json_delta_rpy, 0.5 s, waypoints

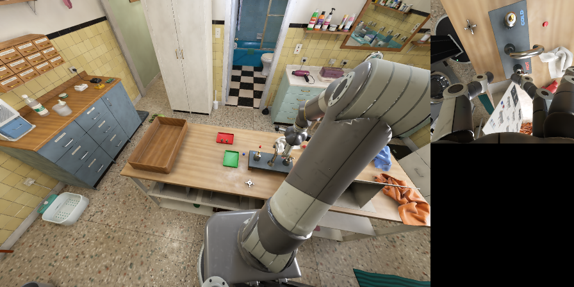R 476 -275 271, 0 -1 -100, 85 -53 1, 36, tips 0 -31 176, 30 124 157, 0 29 178, -30 123 158. Base. Camera 16 152 924, 63 -4 -77, -7 -100 0

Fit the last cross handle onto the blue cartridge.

{"arm": {"position": {"x": -45.5, "y": 116.3, "z": -49.8}, "rotation": {"roll": 0.5, "pitch": 0.2, "yaw": 35.1}, "grip": 0.23, "thumb": {"thumb_x": 0.0, "thumb_y": 0.3, "thumb_z": -0.1}, "index": {"index_x": 0.0, "index_y": -0.7, "index_z": 0.0}, "middle": {"middle_x": 0.0, "middle_y": -0.6, "middle_z": -0.1}, "ring": {"ring_x": 0.0, "ring_y": 2.3, "ring_z": -2.4}}}
